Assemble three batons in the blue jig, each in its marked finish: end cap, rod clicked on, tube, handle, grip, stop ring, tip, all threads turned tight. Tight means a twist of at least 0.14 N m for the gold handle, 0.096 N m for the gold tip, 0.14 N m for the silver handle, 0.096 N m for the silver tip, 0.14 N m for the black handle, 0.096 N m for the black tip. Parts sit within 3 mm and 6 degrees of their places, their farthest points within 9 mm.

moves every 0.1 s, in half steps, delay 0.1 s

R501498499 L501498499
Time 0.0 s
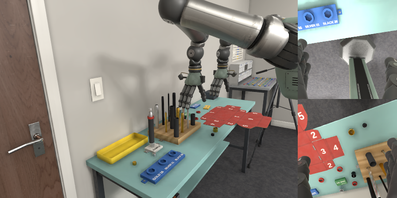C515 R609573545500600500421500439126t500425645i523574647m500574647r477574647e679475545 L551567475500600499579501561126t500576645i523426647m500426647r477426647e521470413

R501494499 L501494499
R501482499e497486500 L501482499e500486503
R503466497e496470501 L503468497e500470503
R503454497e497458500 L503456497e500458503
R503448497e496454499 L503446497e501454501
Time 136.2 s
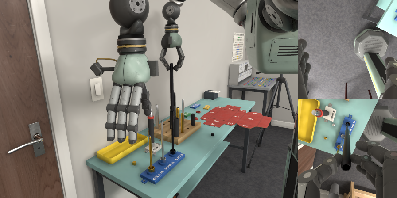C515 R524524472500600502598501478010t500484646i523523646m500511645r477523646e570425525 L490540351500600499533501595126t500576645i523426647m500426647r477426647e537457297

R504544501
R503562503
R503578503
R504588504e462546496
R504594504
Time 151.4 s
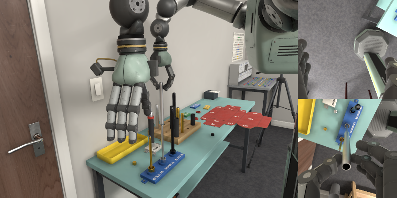C515 R511543454500600502598500478010t500484645i523523646m500511645r477523646e550441510 L490540351500600499533501595126t500576645i523426647m500426647r477426647e537457297

R503536500
R501550501
R503564503
R503574503
R503578503
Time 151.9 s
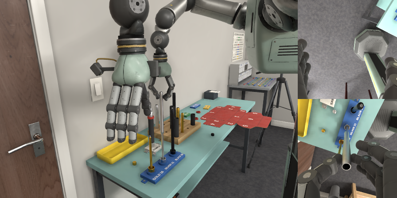C515 R510556454500600502598500478010t500484645i523523646m500511645r477523646e546450509 L490540351500600499533501595126t500576645i523426647m500426647r477426647e537457297

R503580503
R503582503e482550485
R503574503
R504566501
R503556503
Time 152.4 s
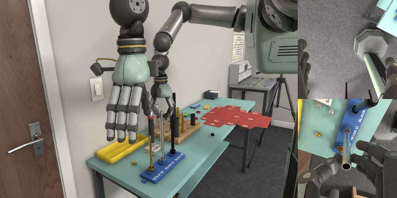C515 R510578455501600502598500478010t500484645i523523646m500511645r477523646e541464506 L490540351500600499533501595126t500576645i523426647m500426647r477426647e537457297

R503544503
R504530501
R504516501
R503506503
R501500501
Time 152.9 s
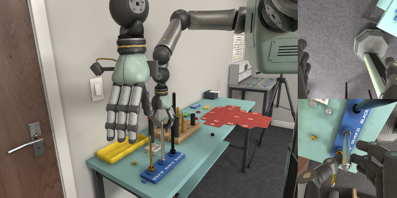C515 R510588455500600502598500478010t500484645i523523646m500511645r477523646e540470506 L490540351500600499533501595126t500576645i523426647m500426647r477426647e537457297

hold
hold
Rt500500499m500484493
R504498501500502500500t500500499m500494498
Rt500501500m500501500
R503498503500498500500t500502499i500501500r500501500
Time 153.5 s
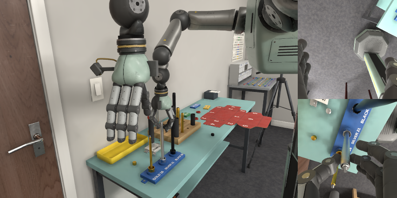C515 R510588455500600502597500477012t500480646i523523646m500510645r477523646e540470505 L490540351500600499533501595126t500576645i523426647m500426647r477426647e537457297

R501498501i500502500m500502500r500502500
R501496501t500500499m500501500
R504486501t500498500i500504500m500503500r500504500
R504470501t500496500i500504500m500504500r500504500
R506444506i500502500r500502500
